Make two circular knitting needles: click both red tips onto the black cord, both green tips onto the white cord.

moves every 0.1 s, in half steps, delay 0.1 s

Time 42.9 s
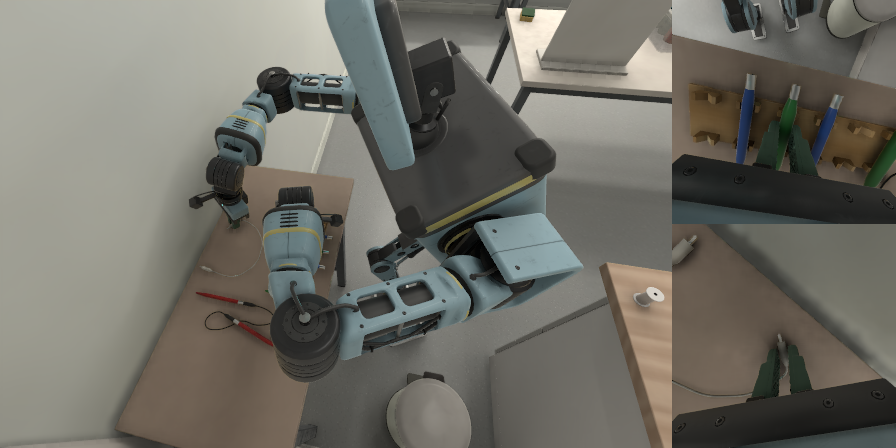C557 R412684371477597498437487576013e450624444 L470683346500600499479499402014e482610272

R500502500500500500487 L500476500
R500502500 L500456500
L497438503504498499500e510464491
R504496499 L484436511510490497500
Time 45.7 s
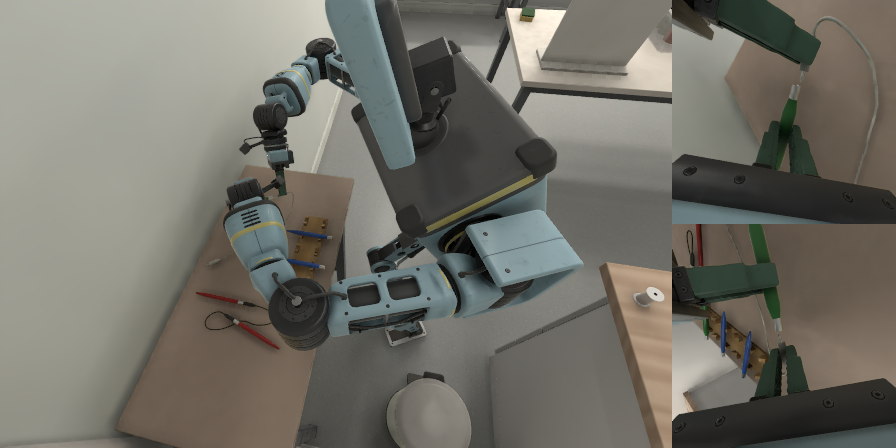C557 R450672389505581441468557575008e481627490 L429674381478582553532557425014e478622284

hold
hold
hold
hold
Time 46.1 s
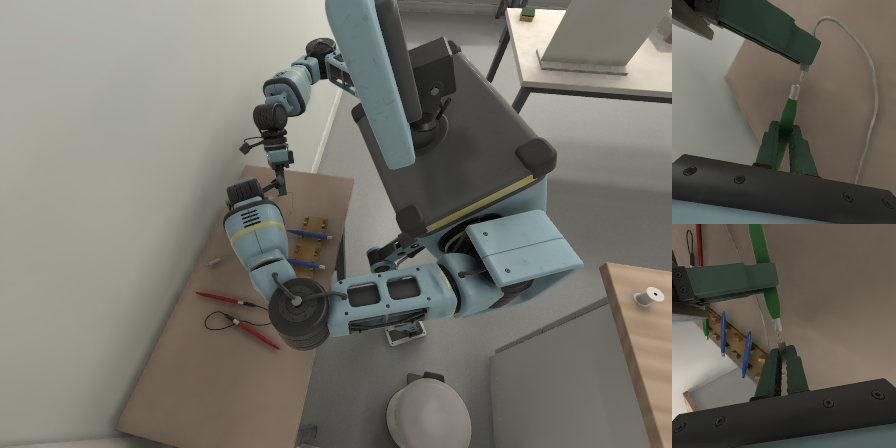C557 R450672389505581441468557575008e481627490 L429674381478582553532557425014e478622284

hold
hold
hold
hold
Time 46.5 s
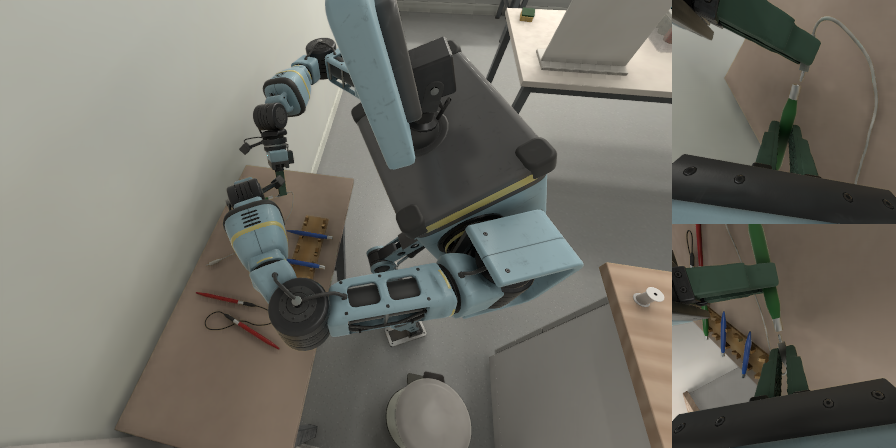C557 R450672389505581441468557575008e481627490 L429674381478582553532557425014e478622284

L499500498
R499498502
hold
L502502499
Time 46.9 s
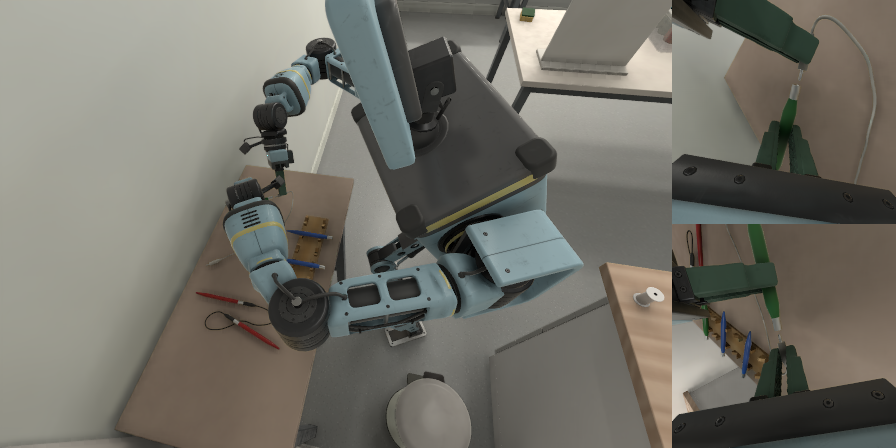C557 R450671389505581441468557575008e481627490 L429674381478582553532557425014e478622284

hold
hold
hold
hold
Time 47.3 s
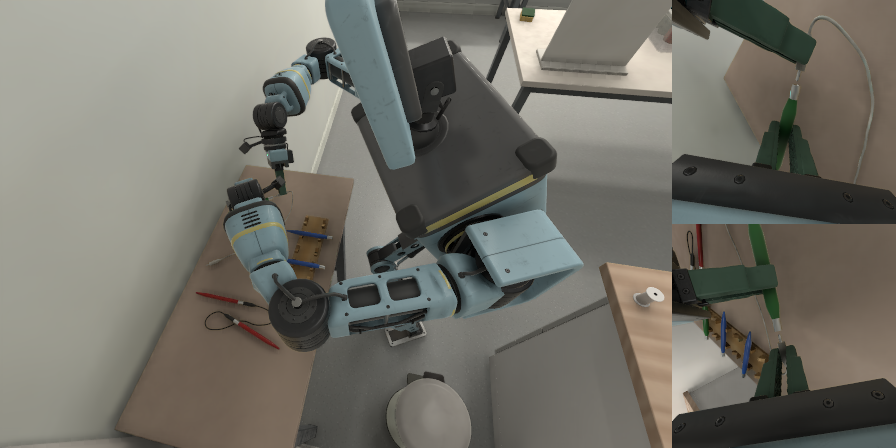C557 R450671389505581441468557575008e481627490 L430674381478582553532557425014e478623284

R498500499 L502500501
R495500497 L505500503
R493500496 L507500504
R491498498499502502500 L510500505
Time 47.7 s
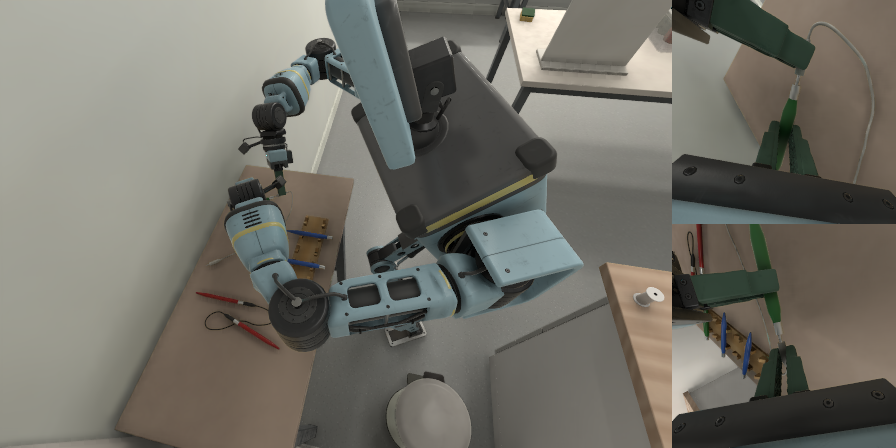C557 R449672388506581441468557575008e481627490 L430674381477582553532557425014e478622284

R489498499 L512500507499502498500
R489496497 L513502509
R486494496497502503500 L515502510503504497500
R486494496490504501500 L513502511511504501500
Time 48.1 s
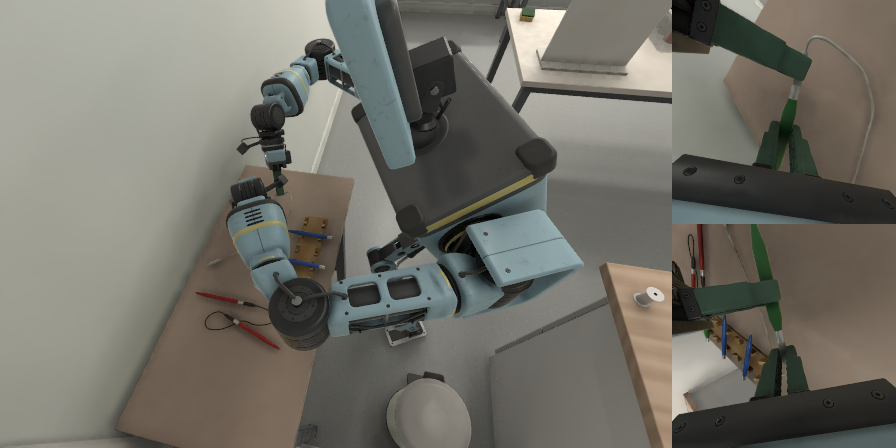C557 R448671388505581441468557575008e480627489 L431674382478582553532557425014e478622284

R486494496481504499500 L516502512518504503500
R486494496474504495500 L516502514524504505500
R486494496471504494500 L516502514527504507500
R486494496477504498500 L518502512521504507500e508524477
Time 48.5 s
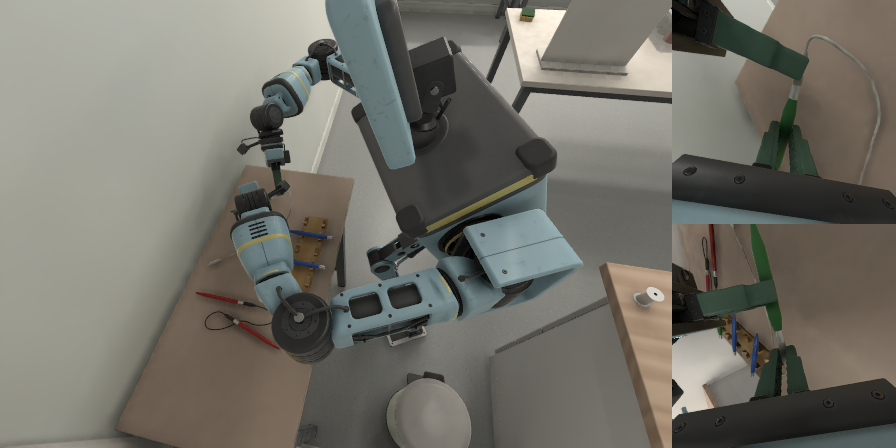C557 R448671388510572431472568567008e483628491 L431674382473573563529568433014e479626279

R488494495486504502500 L515502510511504503500e505510488
R493496496494502502500 L510502507
R496498499498502501500 L505504503502502499500
R500500500500500500500 L502504499500500500500
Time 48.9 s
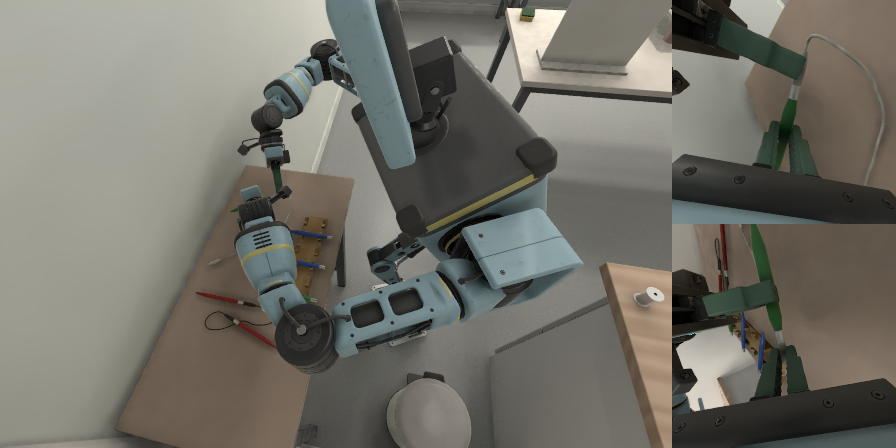C557 R448671388512566426474574562008e485629492 L431674382471568568526574438014e481629275

R502500499 L499502496
R502500499 L497502497
hold
L498502499501498502500
